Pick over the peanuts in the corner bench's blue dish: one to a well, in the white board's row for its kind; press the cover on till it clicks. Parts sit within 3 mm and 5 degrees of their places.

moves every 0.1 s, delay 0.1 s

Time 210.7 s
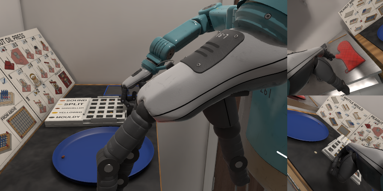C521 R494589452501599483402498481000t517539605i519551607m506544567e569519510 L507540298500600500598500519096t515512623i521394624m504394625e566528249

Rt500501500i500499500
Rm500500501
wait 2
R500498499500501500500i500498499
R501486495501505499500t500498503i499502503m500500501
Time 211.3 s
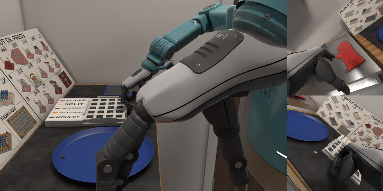C521 R494589452502599484402498481000t517539606i519551607m506544567e569519510 L507540298500600500598500519096t515512623i521394624m504394625e566528249

R503476489502510497500t500486512i497516513m500500502
R506480479504520493500t496470517i495534517m500500505
R507490470505529490500t500469515i496535513m500500505
R504496474505525492500t500478507i499525505m500500505
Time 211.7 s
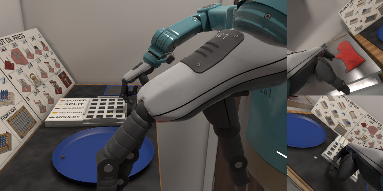C521 R495582447504599486400504497015t517526617i516567621m506543570e565519509 L507540298500600500598500519096t515512623i521394624m504394625e566528249

R501499487503513496500t500489502
R501500497
hold
hold
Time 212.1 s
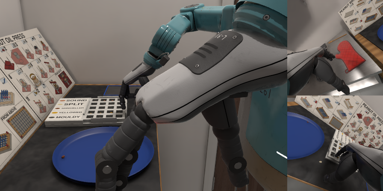C521 R496581440509599489403511520050t516503624i515592626m506543574e550519506 L507540298500600500598500519096t515512623i521394624m504394625e565528249

hold
hold
R500497496500504499500
R501495491500509497500
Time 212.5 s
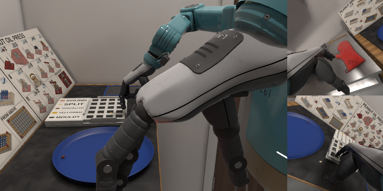C521 R496581440509599489403511520051t515502624i515592626m506543574e550519506 L507540298500600500598500519096t515512623i521394624m504394625e566528249

R504495483501515494500
R508497477502521493500
R509499475502525492500e450496469
R509503475501524491500e455495467
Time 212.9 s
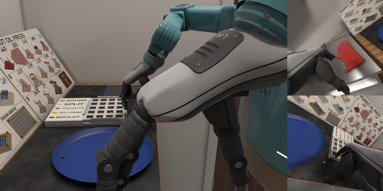C521 R498579434513598487410517540051t515502624i515592626m506543574e536518500 L507540298500600500598500519096t515512623i521394624m504394625e566528249

R506507481500518493500
R504512488500512496500
R502518495500506498500
R501521498
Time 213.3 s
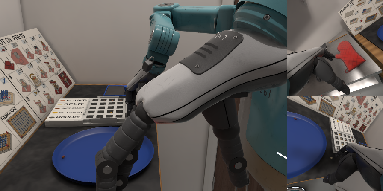C521 R501582425519597483426525563051t515502624i515592626m506543574e522518489 L507540298500600500598500519096t515512623i521394624m504394625e565529249

R500517500
R500510500
R500505500
R500503500
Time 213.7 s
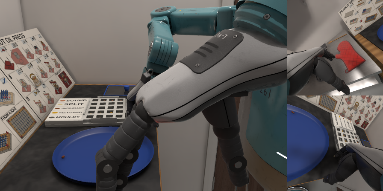C521 R501588425519597483428526564051t515502624i515592626m506543574e521521488 L507540298500600500598500519096t515512623i521394624m504394625e565529249

hold
hold
R501501499
R503501499
R504501498
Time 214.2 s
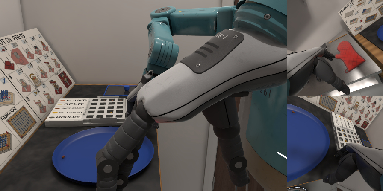C521 R501589425519597483427525564051t515502624i515592625m506543574e521521487 L507540298500600500598500519096t515512623i521394624m504394625e565529249

R505501497
R507501496
R509501496
R509501496i501499500
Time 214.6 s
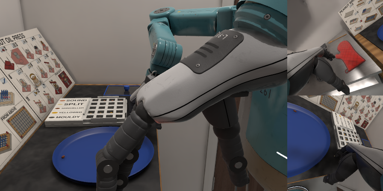C521 R504589424518597483427525564051t515502624i515593625m506543574e520522487 L507540298500600500598500519096t515512623i521394624m504394625e565529249

R508500496i501498500
R504497497
R500493499t500501499i500497498
R499488500t500506494i499492490
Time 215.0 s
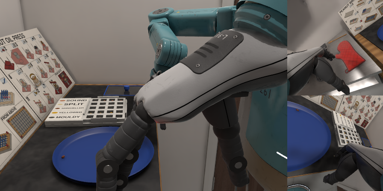C521 R506588422519597483427525564050t515502624i516591625m506543574e519522485 L507540298500600500598500519096t515512623i521394624m504394625e565529249

R500485501t500511486i500488482
R500490500t501511484i501490485
Rt501509488i502491492
R500500500t501511494i501490499
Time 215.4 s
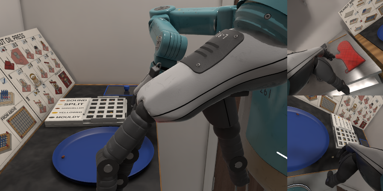C521 R506584422519597483428525564031t516514610i516577608m506543574e520520486 L507540298500600500598500519096t515512623i521394624m504394625e565529249

Rt501510498i501488500
Rt501511499i501488500
Rt501508499i501494499
Ri501495500
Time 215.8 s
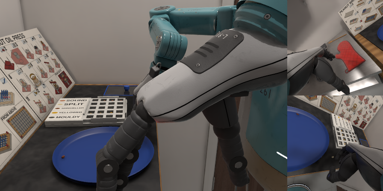C521 R506584423519597483428525564012t517526607i518564608m506543574e520520486 L507540298500600500598500519096t515512623i521394624m504394625e565529249

Rt500505500i500498500
Rt499495499i500497499m500500499
Rt500497500i500499500m499500500
Rt500501500i500501500
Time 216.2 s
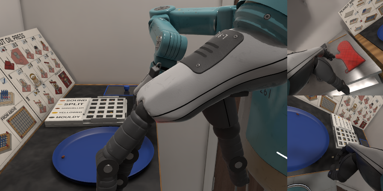C521 R506584423519597483428525564008t517529606i518560608m506543574e520520486 L507540298500600500598500519096t515512623i521394624m504394625e565529249

R495501497500502500500t500502500i500500499m500500499
R487502492501504501500t500501500i500502500m501500500e489497486
R474501483503509503500t500502500
R459500474505514505500m500500501
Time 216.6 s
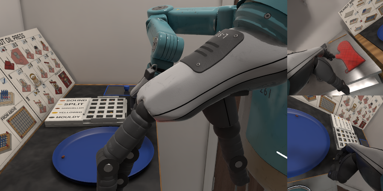C521 R502584420517597483430524567008t517530606i518561607m507543574e518520484 L507540298500600500598500519096t515512623i521394624m504394625e565528249

R451499468507518506500
R448498466507519506500e472498442
R449499465507518506500e476490437
R448500466508518505500e482490434
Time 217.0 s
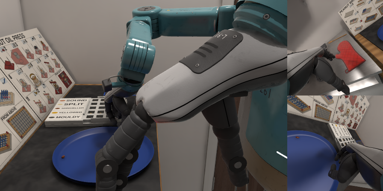C521 R481584407507599490449512585006t517532606i518562608m506543574e505520463 L507540298500600500598500519096t515512623i521394624m504394625e565528249

R450502468508517505500e488493432
R454503471507516504500e495499436
R459505474506514504500e501507439
R468514480505510503500
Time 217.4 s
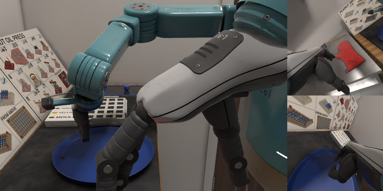C521 R461585395501600501471500596006t517532606i518562608m506543574e499517435 L507540298500600500598500519096t515512623i521394624m504394625e565529249

R478521486504507502500
R488517493502504502500
hold
hold
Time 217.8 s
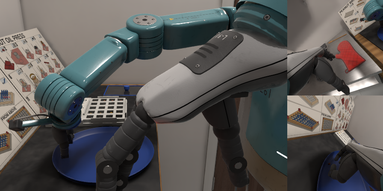C521 R453591390499600505480495598006t517532606i518562608m506543574e502524417 L507540298500600500598500519096t515512623i521394624m504394625e566528249

hold
hold
hold
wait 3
R505488505500494500500t500501500i500498500
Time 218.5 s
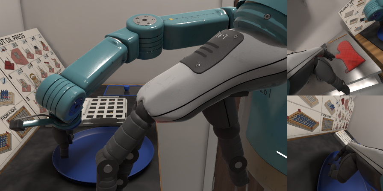C521 R452591390498600505480495598006t517532606i518562608m506543574e502524417 L507540298500600500598500519096t515512623i521394624m504394625e566528249

R512478512499488501500t500502499i500498499m500500499
R519481520499481502500t500501500i500498500m500501500
R525491524499475502500t500502499i500498499m500500499
R528496528498471501500t500499500i500500501m500500501e503480561
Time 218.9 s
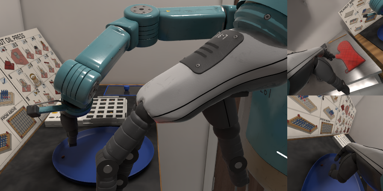C521 R457585395496600504464495593004t518533606i518561607m506543574e499517431 L507540298500600500598500519096t515512623i521394624m504394625e566528249

R532497532497467501500t500500501
R536498535497464501500t500500501
R538500536497463501500
R538501535496462500500e538495577
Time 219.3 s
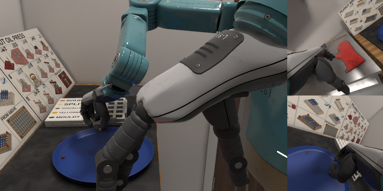C521 R470583408492600497426496567004t517533607i518561608m506543575e504510459 L507540298500600500598500519096t515512623i521394624m504394625e566528249

R538502534496462499500e551503579
R538504534496463499500e568518580
R537506535496463499500e585524574
R533510532496466499500e586522555
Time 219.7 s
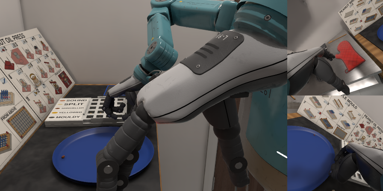C521 R486584421496599488402498517004t517534607i518561608m506543575e525513491 L507540298500600500598500519096t515512623i521394624m504394625e566529249

R524519522497475500500e562517531
R514524513498485500500e533511512
R505516507e512505504
R501505503500499499500
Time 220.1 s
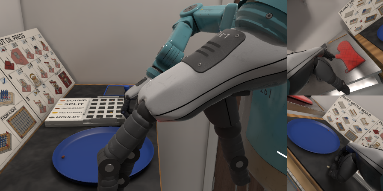C521 R497591431501599483402497479004t517534607i518561608m506543575e551520506 L507540298500600500598500519096t515512623i521394624m504394625e566528249

hold
hold
R499500500
hold
